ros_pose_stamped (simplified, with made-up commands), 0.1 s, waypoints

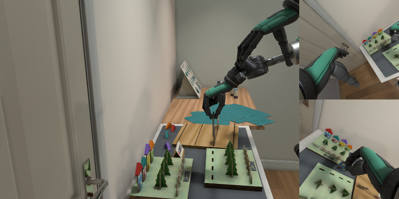R 476 135 263, 4 -1 -100, 100 -5 4, 0, tips 15 39 124, 23 54 125, 7 54 125, -10 43 56, -22 42 51. L 348 431 506, 0 0 -100, -100 -1 0, 96, tips 15 12 123, 21 -106 124, 4 -106 125, -13 -107 122, -28 -104 102. Base. Camera 485 1252 621, 20 -95 -25, -98 -20 -4
right_pose: {position: {x: 0.4762, y: 0.1352, z: 0.2633}, orientation: {x: 0.723, y: 0.690, z: 0.013, w: 0.017}}
right_gripper: {position: 0.0000}
right_thumb: {thumb_x: 0.0150, thumb_y: 0.0395, thumb_z: 0.1240}
right_index: {index_x: 0.0234, index_y: 0.0540, index_z: 0.1254}
right_middle: {middle_x: 0.0065, middle_y: 0.0540, middle_z: 0.1250}
right_ring: {ring_x: -0.0100, ring_y: 0.0431, ring_z: 0.0558}
right_little: {little_x: -0.0220, little_y: 0.0419, little_z: 0.0508}
left_pose: {position: {x: 0.3484, y: 0.4305, z: 0.5063}, orientation: {x: -0.710, y: 0.704, z: 0.000, w: 0.002}}
left_gripper: {position: 0.0960}
left_thumb: {thumb_x: 0.0150, thumb_y: 0.0120, thumb_z: 0.1231}
left_index: {index_x: 0.0211, index_y: -0.1057, index_z: 0.1242}
left_middle: {middle_x: 0.0040, middle_y: -0.1062, middle_z: 0.1253}
left_ring: {ring_x: -0.0125, ring_y: -0.1069, ring_z: 0.1215}
left_little: {little_x: -0.0282, little_y: -0.1044, little_z: 0.1022}
base: {forward: 0.0000, left: 0.0000, turn_left: 0.000}

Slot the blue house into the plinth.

right_pose: {position: {x: 0.4754, y: 0.1693, z: 0.1981}, orientation: {x: 0.741, y: 0.671, z: 0.002, w: 0.002}}
right_thumb: {thumb_x: 0.0169, thumb_y: 0.0513, thumb_z: 0.1196}
right_index: {index_x: 0.0227, index_y: 0.0486, index_z: 0.1232}
right_middle: {middle_x: 0.0057, middle_y: 0.0486, middle_z: 0.1224}
right_ring: {ring_x: -0.0103, ring_y: 0.0425, ring_z: 0.0561}
right_little: {little_x: -0.0216, little_y: 0.0419, little_z: 0.0507}
left_pose: {position: {x: 0.3480, y: 0.4301, z: 0.5065}, orientation: {x: -0.707, y: 0.707, z: 0.000, w: 0.000}}
base: {forward: -0.0004, left: -0.0005, turn_left: 0.000}
